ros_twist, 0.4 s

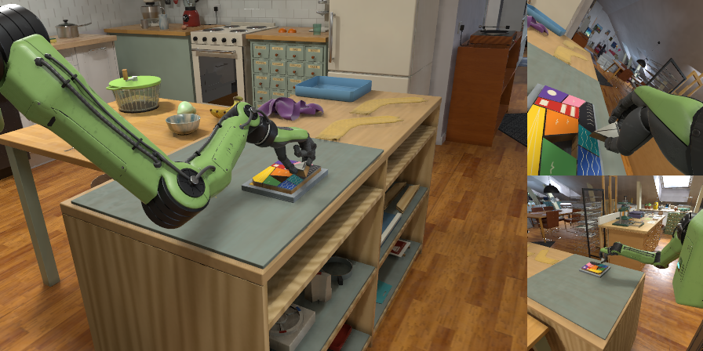R 556 -487 86, 26 -25 -93, 75 -55 36, 23, tips 15 28 124, 24 66 125, 6 66 125, -10 43 56. Base. Camera -444 -774 516, 85 33 -40, 35 -94 -3

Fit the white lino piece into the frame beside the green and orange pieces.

twist: {linear: {x: 0.026, y: 0.114, z: -0.002}, angular: {x: 0.47, y: 0.45, z: -0.39}}
gripper: {position: 0.008}
thumb: {thumb_x: 0.003, thumb_y: 0.001, thumb_z: -0.002}
index: {index_x: 0.000, index_y: 0.000, index_z: 0.000}
middle: {middle_x: 0.000, middle_y: 0.000, middle_z: 0.000}
ring: {ring_x: 0.000, ring_y: 0.000, ring_z: 0.000}
cmd_vel: {linear: {x: 0.000, y: 0.000}, angular: {z: 0.000}}
